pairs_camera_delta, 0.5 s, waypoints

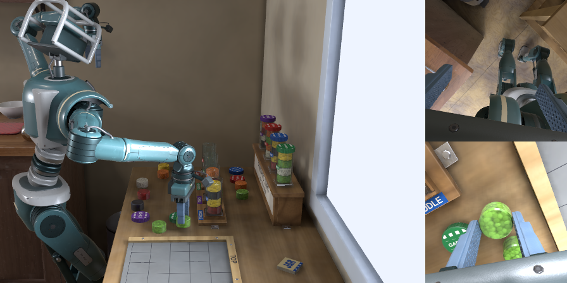R -91 232 1586, -1 95 32, -21 31 -93, 42. L -493 -327 2111, -2 95 31, 52 27 -81, 110. Base. Camera 761, 2 -95 -31

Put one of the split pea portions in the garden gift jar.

R: position x=+16 y=-116 z=+24 rotation rx=+0.0 ry=+0.0 rz=-0.1 grip=-2 | L: position x=+0 y=+0 z=+0 | base forward=+1 left=+0 turn_left=+0.0
